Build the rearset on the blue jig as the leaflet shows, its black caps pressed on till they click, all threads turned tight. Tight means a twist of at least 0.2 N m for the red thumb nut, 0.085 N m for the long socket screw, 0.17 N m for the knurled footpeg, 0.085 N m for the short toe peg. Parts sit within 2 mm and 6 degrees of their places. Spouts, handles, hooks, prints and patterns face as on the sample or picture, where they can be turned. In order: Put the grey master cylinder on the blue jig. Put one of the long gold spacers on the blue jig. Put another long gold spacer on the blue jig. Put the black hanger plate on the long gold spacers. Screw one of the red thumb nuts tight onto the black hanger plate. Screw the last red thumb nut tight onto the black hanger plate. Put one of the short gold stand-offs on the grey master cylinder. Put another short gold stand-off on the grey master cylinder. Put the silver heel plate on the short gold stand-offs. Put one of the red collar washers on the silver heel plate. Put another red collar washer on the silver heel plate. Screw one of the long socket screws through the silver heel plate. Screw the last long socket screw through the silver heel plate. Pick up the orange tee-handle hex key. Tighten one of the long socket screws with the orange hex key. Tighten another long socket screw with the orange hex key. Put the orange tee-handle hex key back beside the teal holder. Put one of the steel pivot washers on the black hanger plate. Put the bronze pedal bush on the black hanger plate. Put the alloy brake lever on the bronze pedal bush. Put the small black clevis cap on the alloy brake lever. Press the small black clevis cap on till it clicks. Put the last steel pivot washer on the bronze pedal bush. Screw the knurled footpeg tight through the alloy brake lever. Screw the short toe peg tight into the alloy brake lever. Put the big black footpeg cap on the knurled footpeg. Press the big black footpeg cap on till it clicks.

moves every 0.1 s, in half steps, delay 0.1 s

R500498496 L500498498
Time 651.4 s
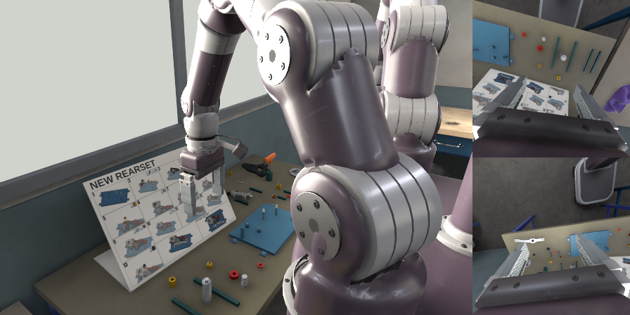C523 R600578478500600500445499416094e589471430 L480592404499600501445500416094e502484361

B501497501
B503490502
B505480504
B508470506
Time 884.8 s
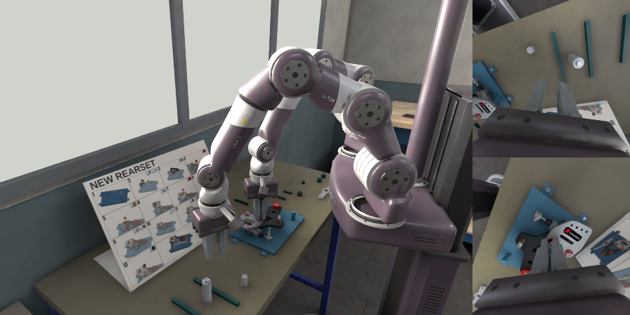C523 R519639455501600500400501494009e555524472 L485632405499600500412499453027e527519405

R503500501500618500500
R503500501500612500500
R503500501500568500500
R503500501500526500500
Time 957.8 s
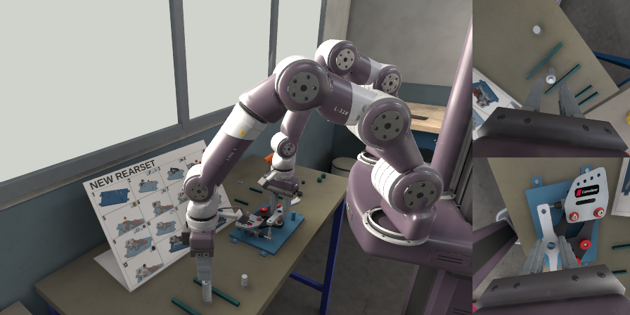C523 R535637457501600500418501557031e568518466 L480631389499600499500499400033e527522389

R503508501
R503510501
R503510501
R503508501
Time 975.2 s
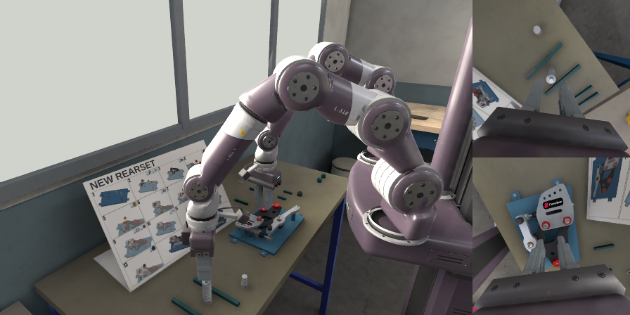C523 R522633465501600499424501564027e564519470 L480631389499600499500499400033e527522389

R480506619501530502500
R481506621503528501503
R480508619503528501500
R479508617503528501500
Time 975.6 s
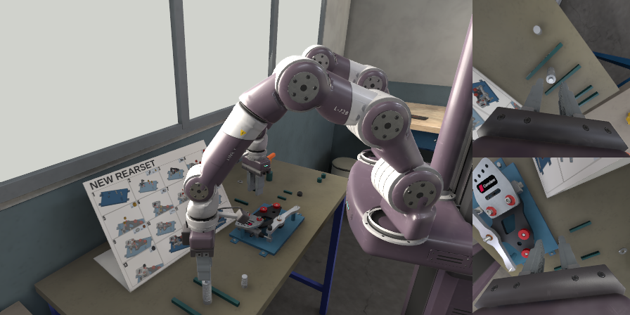C523 R517635491500600499439501579030e561522484 L480631389499600499500499400033e528522389

R480508619502528499500
R479508622502530499503
R478508620503530501500
R479508617503528501500
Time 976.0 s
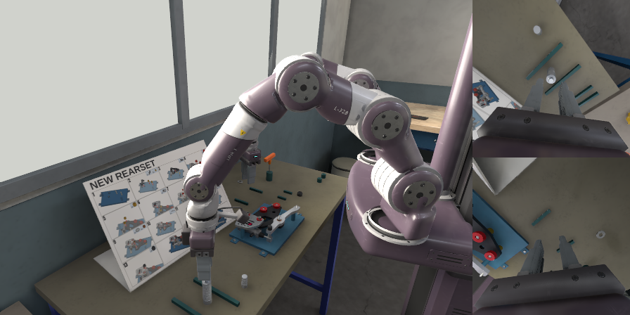C523 R512637516501600498458502591033e558528499 L480631389499600499500499400033e528522389

R480512615503528501500
R483518607503526501500
R485526591503522501500
R488530569503516501503
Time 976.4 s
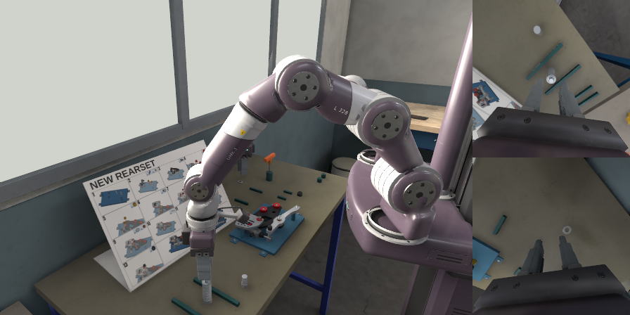C523 R507640539500600499476501597033e556538512 L480631389499600499500499400033e528522389

R493528543503510501500
R498522519
R500512504501502502500
hold
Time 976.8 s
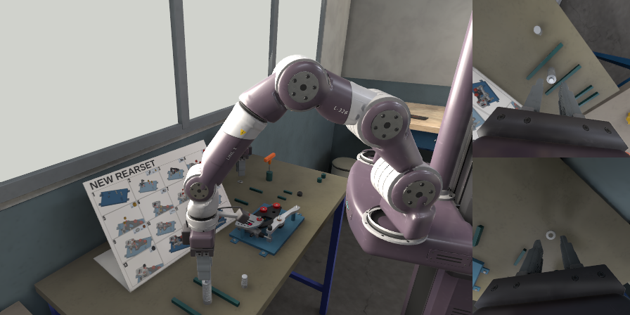C523 R506646547500600499483501598036e554547518 L480631389499600499500499400033e528522389

hold
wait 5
R501498497
hold
hold
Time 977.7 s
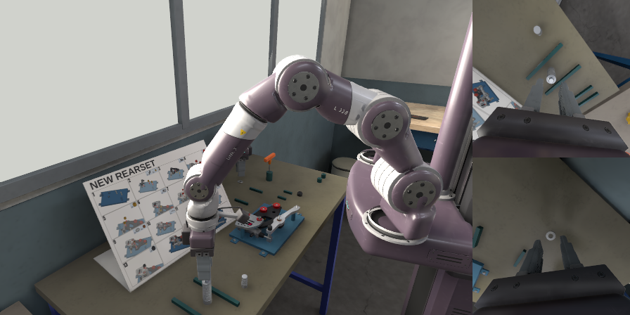C523 R505646547500600499483501599036e554548518 L480631389499600499500499400033e528522389

hold
R502512499
R502526499
R502538499
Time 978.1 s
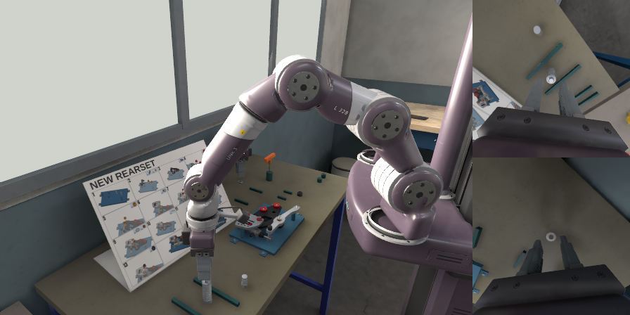C523 R506648547500600499483501599036e554549518 L481631389499600499500499400033e528522389

R502540499
R502530499
R502516499
hold
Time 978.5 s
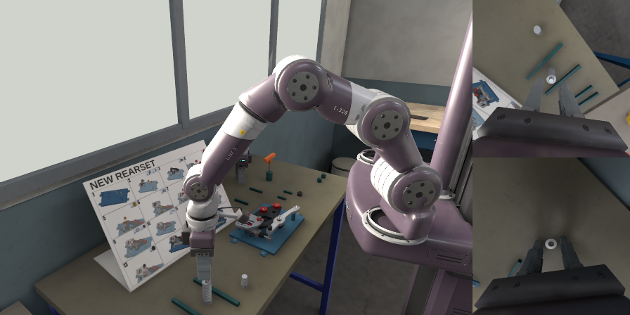C523 R505655547500600499483501599036e553554519 L480631389499600499500499400033e528522389

hold
R502500499
R502500499500500500464
hold
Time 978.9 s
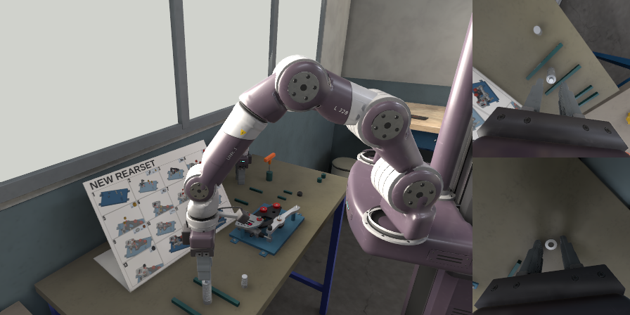C523 R505656547500600499483501599034e553555519 L481631389499600499500499400033e528522389

hold
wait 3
R502484499
R504468494500498500500
R512452468500492500500
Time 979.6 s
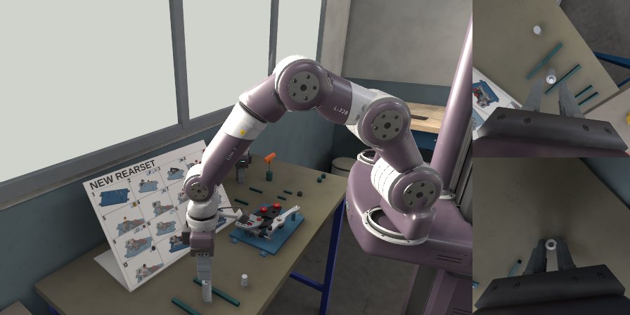C523 R505655547500600499483501599023e553554519 L480631389499600499500499400033e528522389

R522448437500486500500
R531454409500478500500
R536466391499474498500
R538474386499472498500
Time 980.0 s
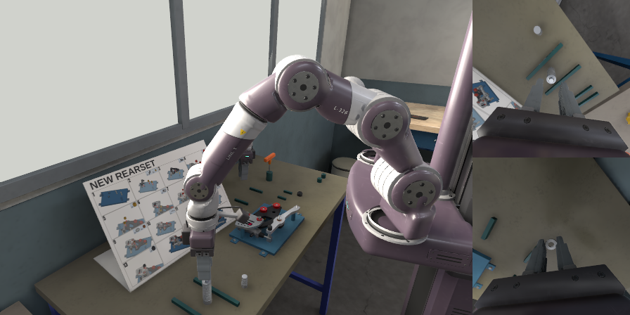C523 R509645535499600500473500596023e555540511 L481631389499600499500499400033e528522389

R539478383499472498500
R540480382497472499500
R539480383497472499500
R539480385497472499500
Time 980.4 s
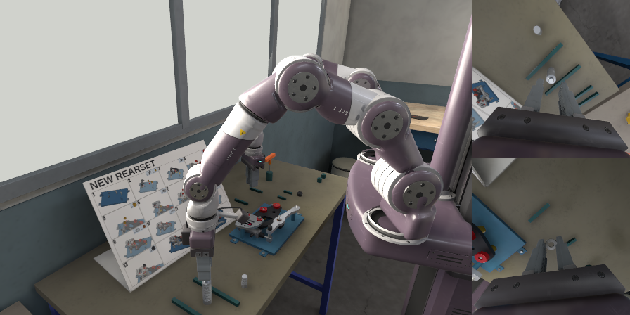C523 R517640511500600501454499589023e559528497 L480631389499600499500499400033e527522389

R539480385497472499500
R538480386499472498500
R538482386499472498500
R538486388497472499500
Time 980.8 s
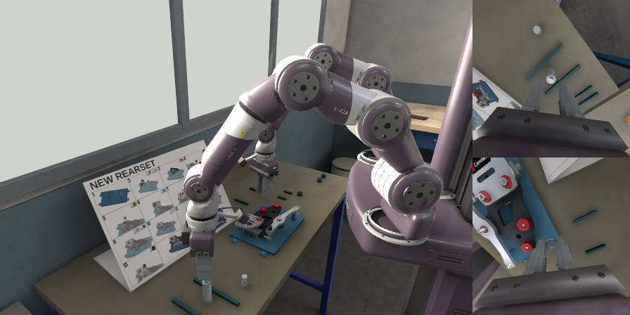C523 R525636486500600501436499577023e564520483 L480631389499600499500499400033e527522389

R537488390497472499500
R532496406497478499500
R526502422497482499500
R519510450497488499500
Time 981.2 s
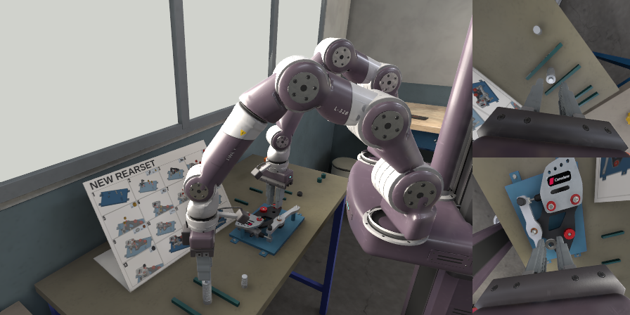C523 R533634464500600501423499564023e568517470 L480631389499600499500499400033e527522389

R512514473498492501500
hold
hold
hold
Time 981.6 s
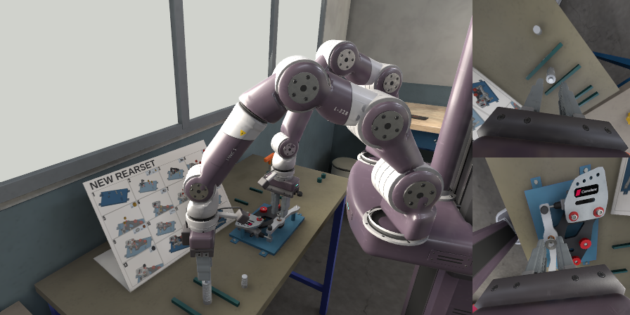C523 R535637456500600500419500558023e568518465 L480631389499600499500499400033e527522389

hold
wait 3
R503502503
R503506503
R503510501
